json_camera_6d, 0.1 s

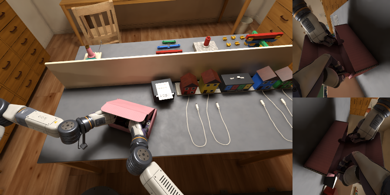R 0 110 648, 56 -31 77, -78 -49 38, 7, tips 15 34 123, 21 57 125, 6 56 123, -10 41 56, -22 41 51. L -170 60 689, 10 -45 89, -100 -3 10, 0, tips 12 -37 123, 21 -49 124, 6 -50 123, -11 -43 56, -22 -41 51. Base. Camera 696, -5 -55 -83
{"right": {"position": [0.000, 0.110, 0.648], "rotation": [-0.260, 0.814, 0.520, -0.784, -0.492, 0.379], "gripper": 0.007, "thumb": [0.015, 0.034, 0.123], "index": [0.021, 0.057, 0.125], "middle": [0.006, 0.056, 0.123], "ring": [-0.010, 0.041, 0.056], "little": [-0.022, 0.041, 0.051]}, "left": {"position": [-0.170, 0.060, 0.689], "rotation": [0.018, 0.891, 0.453, -0.995, -0.029, 0.095], "gripper": 0.000, "thumb": [0.012, -0.037, 0.123], "index": [0.021, -0.049, 0.124], "middle": [0.006, -0.050, 0.123], "ring": [-0.011, -0.043, 0.056], "little": [-0.022, -0.041, 0.051]}, "base": [0.000, 0.000, 0.000]}

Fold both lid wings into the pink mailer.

{"right": {"position": [0.000, 0.110, 0.649], "rotation": [-0.260, 0.814, 0.519, -0.784, -0.492, 0.379], "gripper": 0.004, "thumb": [0.016, 0.037, 0.122], "index": [0.022, 0.057, 0.125], "middle": [0.006, 0.056, 0.123], "ring": [-0.010, 0.042, 0.057], "little": [-0.021, 0.041, 0.052]}, "left": {"position": [-0.170, 0.061, 0.692], "rotation": [0.012, 0.895, 0.447, -0.996, -0.029, 0.085], "gripper": 0.000, "thumb": [0.019, -0.060, 0.113], "index": [0.019, -0.035, 0.116], "middle": [0.005, -0.047, 0.121], "ring": [-0.011, -0.043, 0.056], "little": [-0.021, -0.041, 0.052]}, "base": [0.000, 0.000, 0.000]}
